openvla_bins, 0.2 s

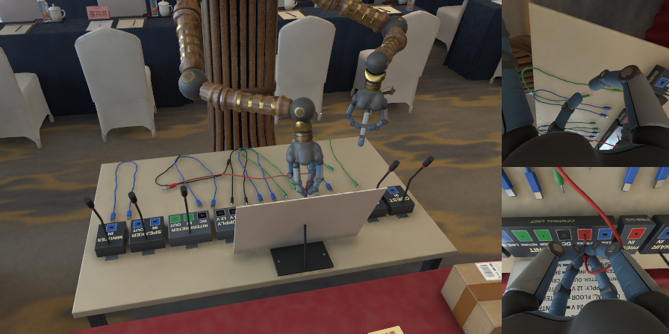R 191 79 1335, 8 94 34, 82 13 -56, 9, tips 0 -14 178, 13 -1 178, 2 15 179, -15 -1 178. L 463 -157 1567, 0 80 60, 95 19 -26, 23, tips 0 22 163, 146 0 158, 0 -21 163, -146 0 158. Base. Camera 965, 0 -80 -60

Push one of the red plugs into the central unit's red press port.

128 132 130 129 128 128 0 128 126 129 130 128 130 128 130 130 126 128 130 128 128 128 128 128 128 31 128 128 128 128 128 128 128 128 128 128 128 128 128 128 128
